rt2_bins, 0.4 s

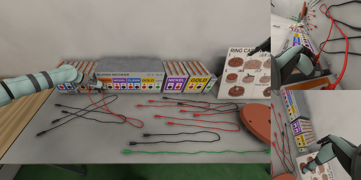R 470 -406 345, 11 -28 -95, 93 36 0, 61, tips 13 -11 103, 13 89 104, 5 37 63. L 628 212 52, 41 0 -91, -1 100 -1, 6, tips 15 -23 88, 16 -47 87, 6 -37 62. Base. Head 0 34. Camera 182 5 507, 70 0 -72, 0 -100 0

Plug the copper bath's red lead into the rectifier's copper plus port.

0 128 128 128 128 128 128 64 128 128 128 128 128 128 128 128 128 125 128 129 128 128 128 212 128 127 129 130 141 128 128 128 128 128 128 128 128 128
